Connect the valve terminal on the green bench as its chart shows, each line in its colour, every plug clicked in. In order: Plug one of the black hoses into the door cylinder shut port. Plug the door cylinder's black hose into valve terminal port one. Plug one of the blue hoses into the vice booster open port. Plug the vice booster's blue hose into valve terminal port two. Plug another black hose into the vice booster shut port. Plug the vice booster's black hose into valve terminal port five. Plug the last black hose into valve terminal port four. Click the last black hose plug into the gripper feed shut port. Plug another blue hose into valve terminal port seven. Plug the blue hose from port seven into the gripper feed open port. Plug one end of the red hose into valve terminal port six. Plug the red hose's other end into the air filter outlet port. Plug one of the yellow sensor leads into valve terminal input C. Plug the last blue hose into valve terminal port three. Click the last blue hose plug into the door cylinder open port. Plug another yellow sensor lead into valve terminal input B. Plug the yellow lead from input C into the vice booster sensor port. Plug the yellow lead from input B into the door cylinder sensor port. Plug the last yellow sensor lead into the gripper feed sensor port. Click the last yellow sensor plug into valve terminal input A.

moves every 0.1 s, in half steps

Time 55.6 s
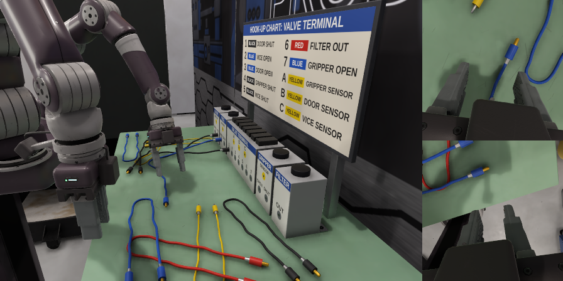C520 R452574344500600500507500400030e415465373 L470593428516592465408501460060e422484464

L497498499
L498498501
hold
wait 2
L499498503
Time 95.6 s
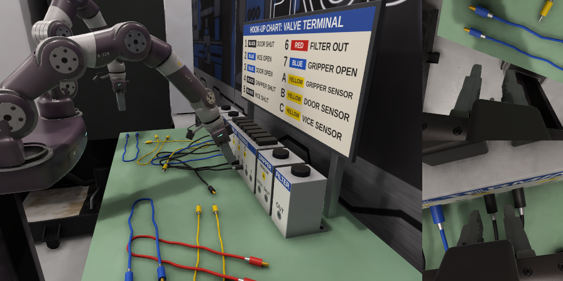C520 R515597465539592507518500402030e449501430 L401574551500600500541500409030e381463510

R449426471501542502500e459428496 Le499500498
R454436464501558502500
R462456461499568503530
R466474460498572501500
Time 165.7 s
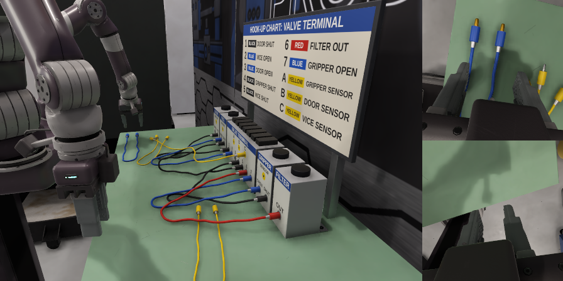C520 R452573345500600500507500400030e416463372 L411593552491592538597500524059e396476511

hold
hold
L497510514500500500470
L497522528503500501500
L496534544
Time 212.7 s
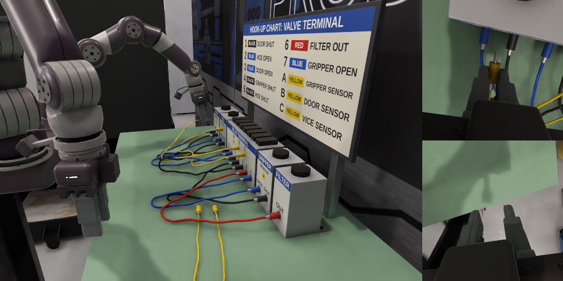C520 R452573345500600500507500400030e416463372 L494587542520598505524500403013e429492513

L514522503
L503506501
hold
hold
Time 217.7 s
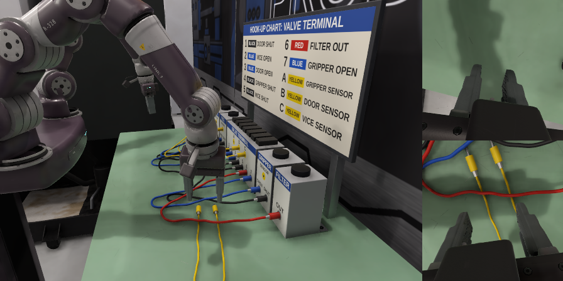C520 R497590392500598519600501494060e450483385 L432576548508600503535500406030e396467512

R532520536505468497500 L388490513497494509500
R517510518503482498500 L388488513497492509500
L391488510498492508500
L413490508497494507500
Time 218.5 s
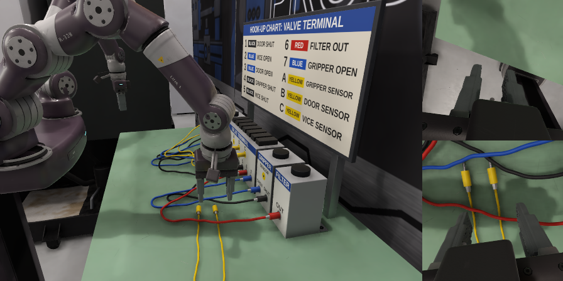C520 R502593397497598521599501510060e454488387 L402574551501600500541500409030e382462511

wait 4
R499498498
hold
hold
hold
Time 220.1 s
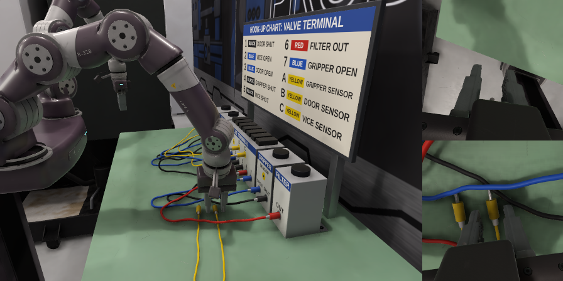C520 R502609407497598522599500511030e460498393 L402574551500600500541500409030e382462511

R499514498
R499508498
hold
hold
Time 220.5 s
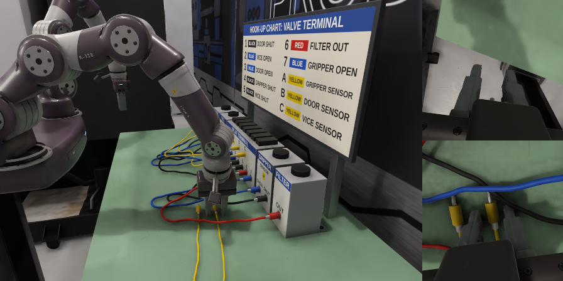C520 R502611407497597522599500512030e461500393 L402574551500600500541500409030e382462511

R499498498
R499498498500500500470
hold
hold
R500498500
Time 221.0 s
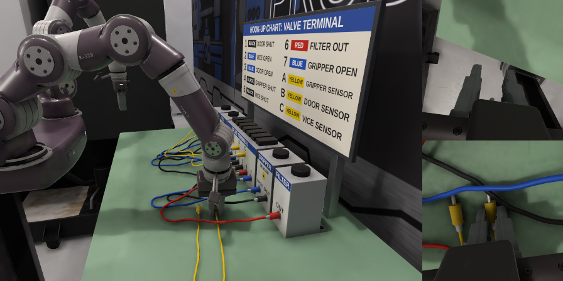C520 R502611407497598522599500511013e461500393 L402574551500600500541500409030e382462511

R499496498
R499496491
R499494481
R501490473
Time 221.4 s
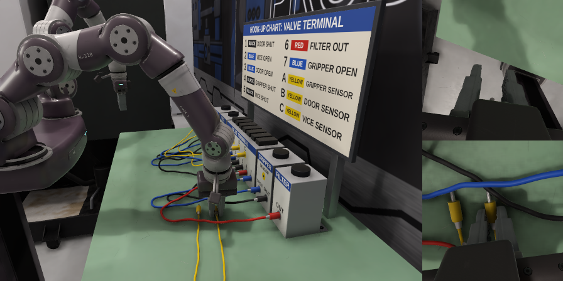C520 R502611405497597522599500512013e461500392 L402574551500600500541500409030e382462511

R502486470
R500472476500502500500
R500452483500506500500
R502428489500514500500
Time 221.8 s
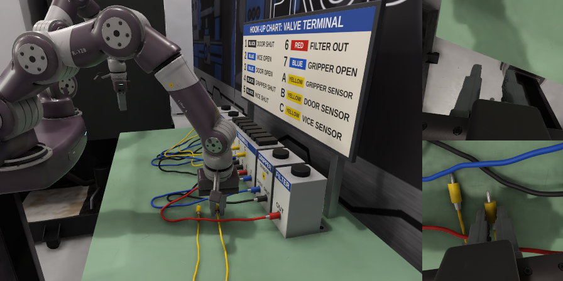C520 R503605400498597522600500509013e459496389 L402574551500600501541500409030e382462511

R507410493501524502500
R513414501501540502500
R518428512501554502500
R521446520500562500500
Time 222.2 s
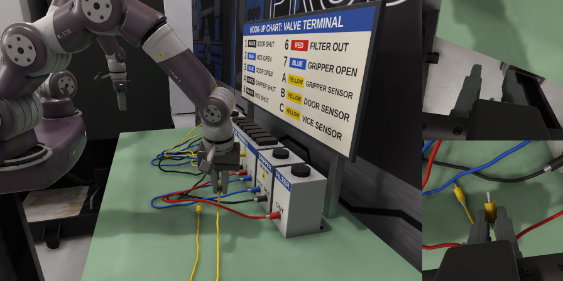C520 R505590400503597522599500487013e452485389 L402574551500600501541500409030e382462511

R522462522500562500500
R522476522501562502500
R522484522501562502500
R522488519502562499500
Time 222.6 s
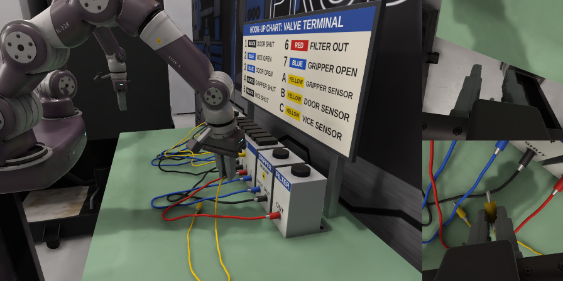C520 R511582405513598518580501440013e450482393 L402574551500600500541500409030e382462511

R521490520502562499500
R521488520500564500500
R521490520500562500500
R529508519500556500500
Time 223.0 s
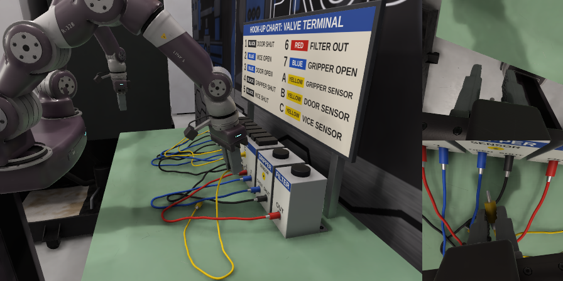C520 R515581410520598510545500411013e449482397 L402574551500600501541500409030e382462511

R538530518500548500500
R535542513500530500500
R526538507501514497500
R513522501
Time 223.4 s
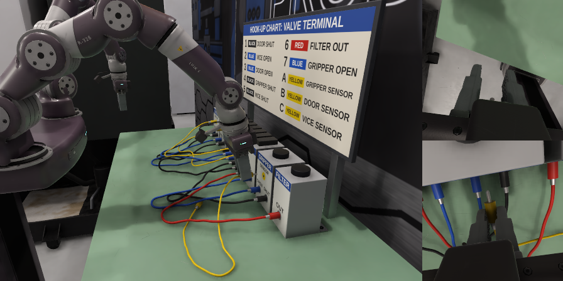C520 R523588413521598505522500403013e455490401 L402574551500600500541500409030e382462511

hold
hold
hold
R506498501
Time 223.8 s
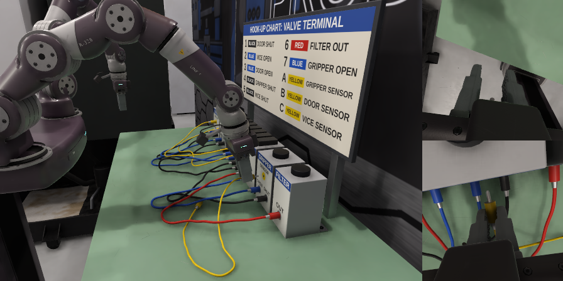C520 R523589413522597505522500402013e456490401 L402574551500600500541500409030e382462511

R514498503
R516498502
R513498501
R513496501
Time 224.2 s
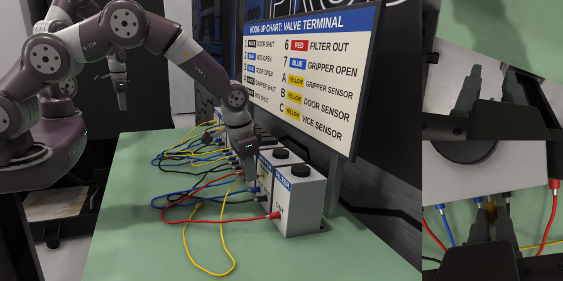C520 R526589413522597505522500402013e458493401 L402574551500600500541500409030e382462511

R511498502
R508498502
hold
R503496501
hold
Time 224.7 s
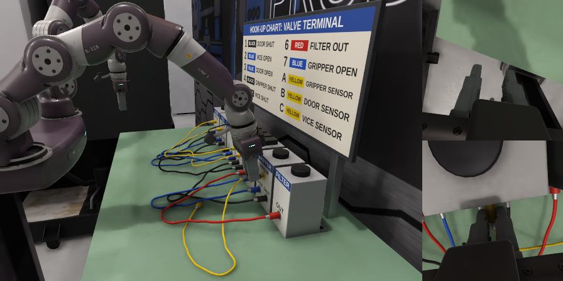C520 R528589414521598505522500402013e459494402 L402574551500600501541500409030e382462511

R503496501
R511496502
R521498503
R521498503
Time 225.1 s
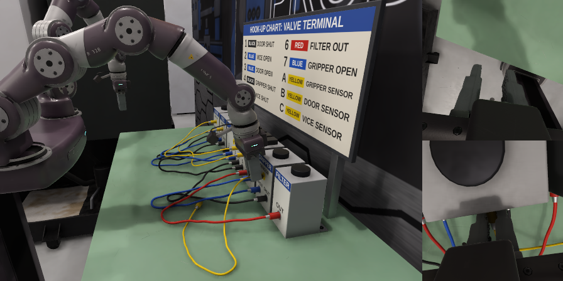C520 R529589414520598505522500402013e460496402 L402573551500600500541500409030e382462511

R518498502
R516498502
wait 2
L502500499
R510498501
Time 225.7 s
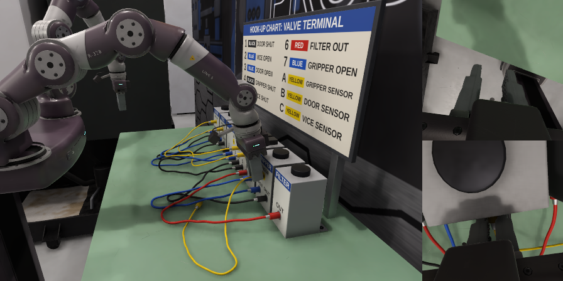C520 R530589414520598505522500402013e460497402 L401574551500600501541500409030e382462511

R502498499
R493498497
hold
R496496498500500500514
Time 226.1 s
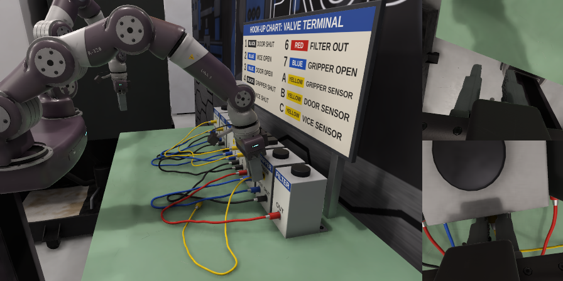C520 R530589414522597505522500402017e459495402 L402574551500600500541500409030e382462511

R497496499
hold
hold
R499500498
hold
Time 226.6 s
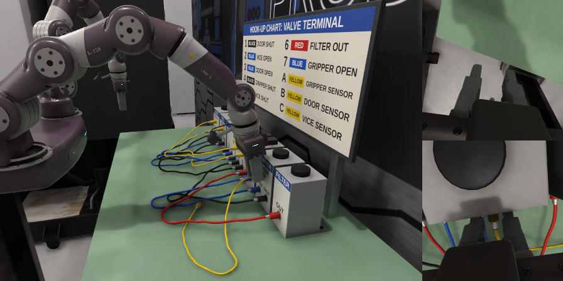C520 R530589414522597505522500402027e459495402 L402574551500600500541500409030e382462511

hold
hold
R477488494500498500503
R454478490500496500500
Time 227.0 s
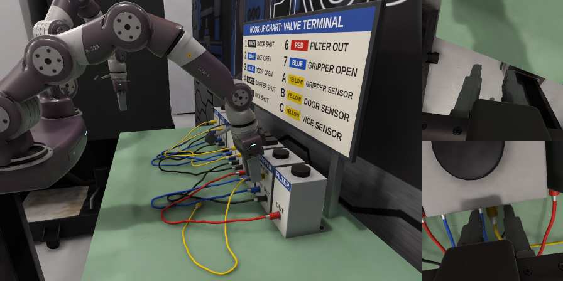C520 R527588413522597505523500403030e458494402 L402574551500600500541500409030e382462511

R430470482501484502500
R411474478499472506500
R406484474497456507500
R407496473496442508530
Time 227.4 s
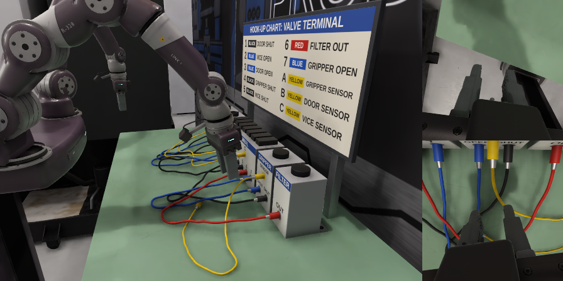C520 R510584409518598509546500411044e449482398 L402574551500600500541500409030e382462511

R409504472498436504500
R410512474503436501500
R412524477510438493500
R419536480515442487500
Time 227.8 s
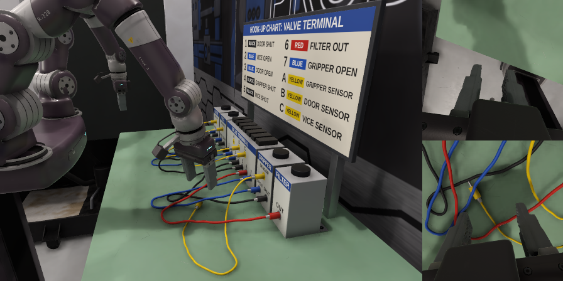C520 R491588404514597520581500441060e442476392 L402574551500600500541500409030e382462511

R438536484517456489500
R459528489513470491500
R479514495508484494500
hold
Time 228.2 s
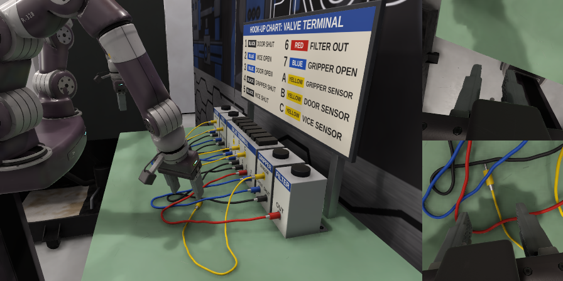C520 R484593402515594531590500457060e439479387 L402574551500600500541500409030e382462511

hold
hold
R502520506498492501461
R508544512500484500500e539534505
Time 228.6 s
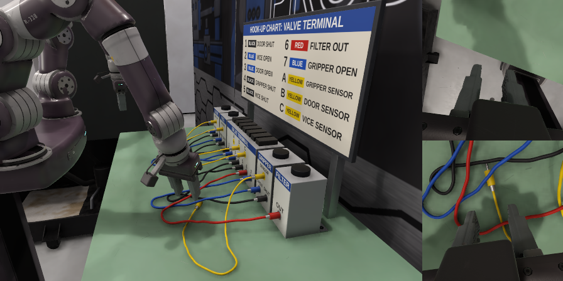C520 R485596403513594531592500461025e441480387 L402574551500600500541500409030e382462511

R511566517500482500500e551552504
R512576518500484500500
R506562513500490500500
R502534503
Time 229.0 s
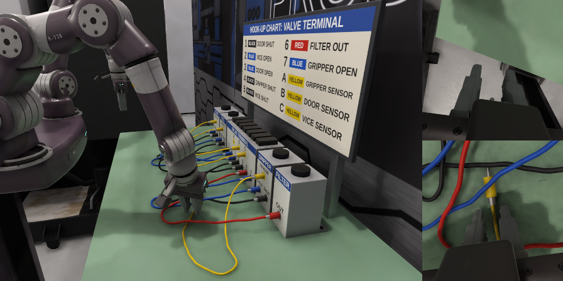C520 R487609406509594533595501470021e450492388 L402574551500600500541500409030e382462511

R499514498
R499506498
R499502498
hold
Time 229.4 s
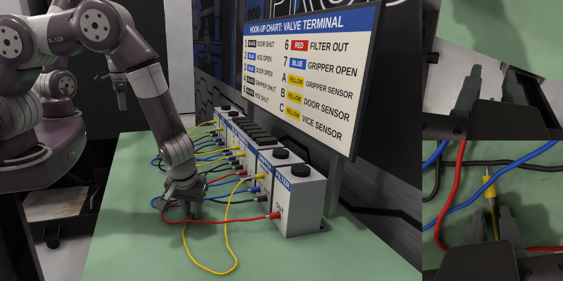C520 R487611406510594533595500469021e451494388 L402574551500600500541500409030e382462511

hold
R497498499500500500479
hold
hold
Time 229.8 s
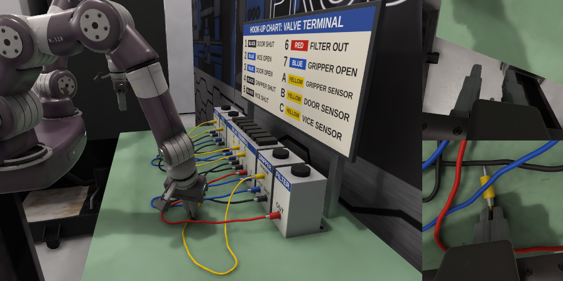C520 R487611406510594533595501469004e451494388 L402574551500600500541500409030e382462511

hold
R499498498
R495494489
R492492477
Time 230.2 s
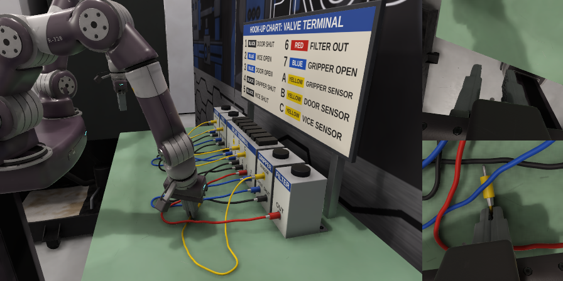C520 R487610405510594533595501469004e451493388 L402574551500600500541500409030e382462511

R485494464
R484498458
R487502463
R489506473
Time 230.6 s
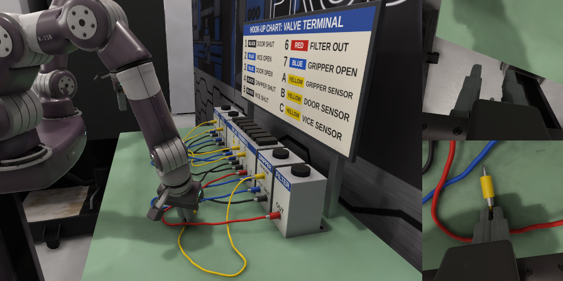C520 R484610397510594533595500469004e449493382 L402574551500600500541500409030e382462511

R494504487
R497500495500500500524
hold
hold
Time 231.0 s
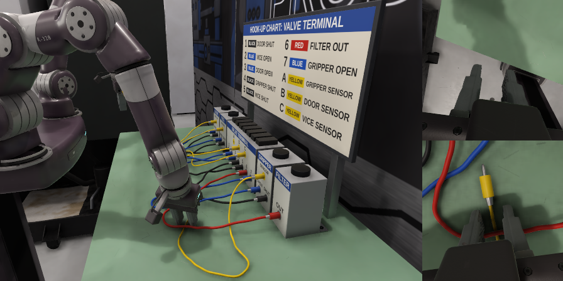C520 R484611396510594533595501469028e449493381 L402574551500600500541500409030e382462511

hold
R499498503
R502498511
R506496523
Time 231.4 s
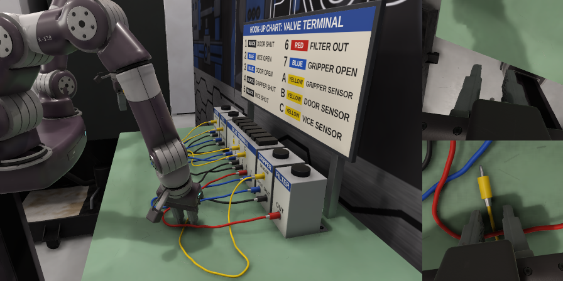C520 R484611398510594533595501469028e449493382 L402574551500600501541500409030e382462511

R508496530
R508498530
R507502522
R503502512
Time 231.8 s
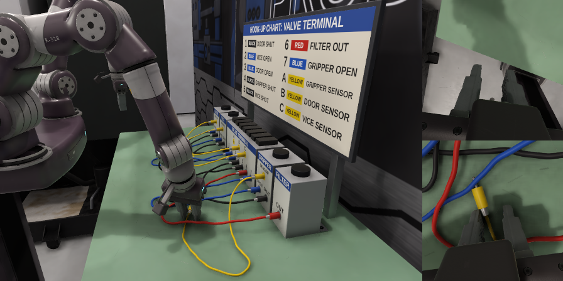C520 R486611403510594533595501469028e450494386 L402574551500600500541500409030e382462511

hold
hold
hold
R488500501500486500500
R482498502500476500472
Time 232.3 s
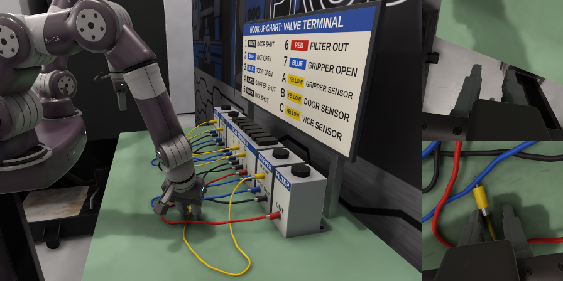C520 R485611403509594533596500473028e451494386 L402574551500600500541500409030e382462511

R484498501500482500500
hold
hold
hold
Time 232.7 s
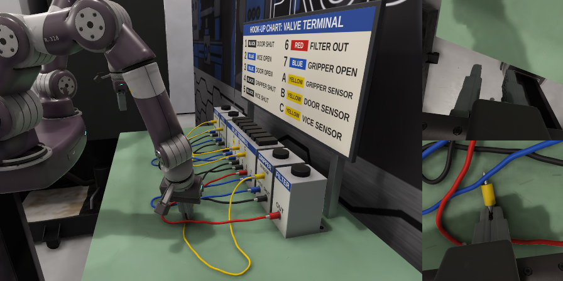C520 R483611404506594534598500481003e450494386 L402574551500600500541500409030e382462511

R496498491
R494496480
R492496470
R491498465
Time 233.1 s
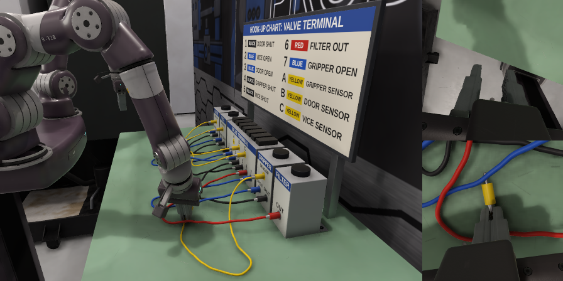C520 R483610400506594534598500481003e450493384 L402574551500600500541500409030e382462511

R493502468
R494504477
R497502488
R497500495500500500539
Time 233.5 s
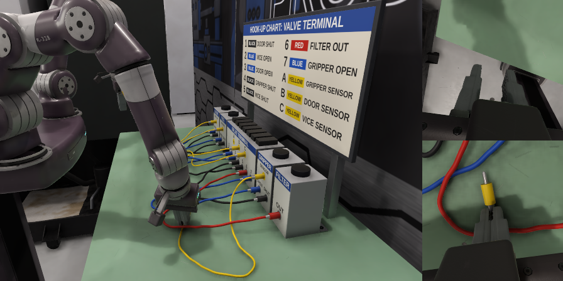C520 R482611396506594534598500481003e449493381 L402574551500600500541500409030e382462511

hold
hold
hold
hold
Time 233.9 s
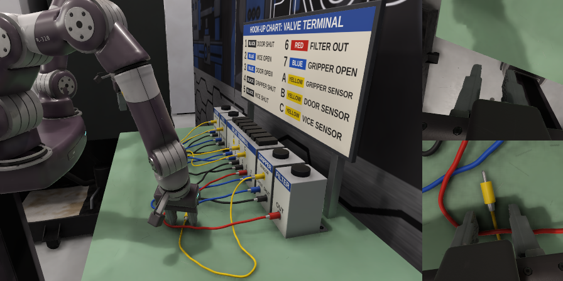C520 R482611395506594534598501481042e449494380 L402574551500600500541500409030e382462511

hold
R501498512502498499496
R503496522503496498490
R503498527506496498500
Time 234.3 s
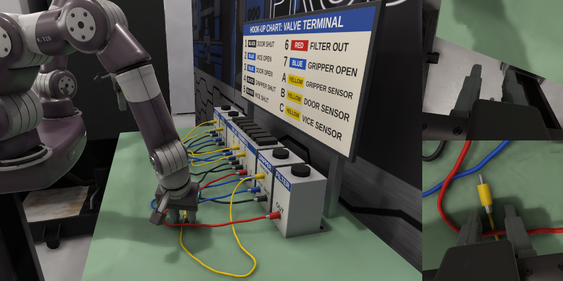C520 R482611398506593535598500482032e449494382 L402574551500600501541500409030e382462511

R501500526506496498500
R500500514
R499500506502498499500
R498500501
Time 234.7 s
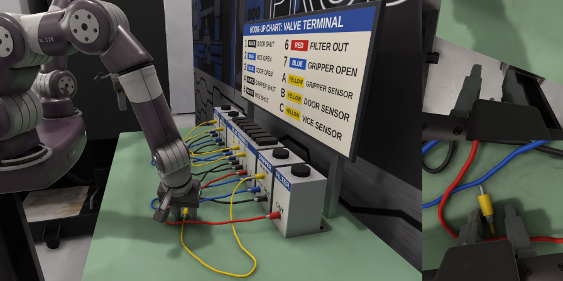C520 R483611401506592538599500484032e450494383 L402574551500600500541500409030e382462511

R500500500502500499497
hold
hold
R500502500500500500500
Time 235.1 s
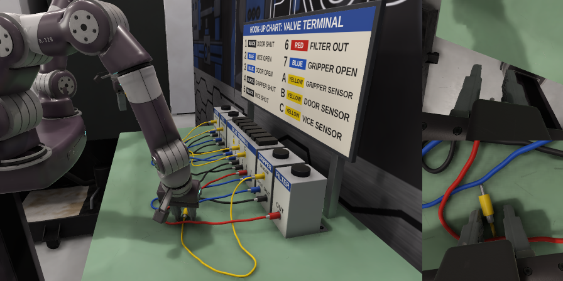C520 R482611401506592538599500484030e450495383 L402574551500600500541500409030e382462511

hold
hold
hold
R498500504497496499500
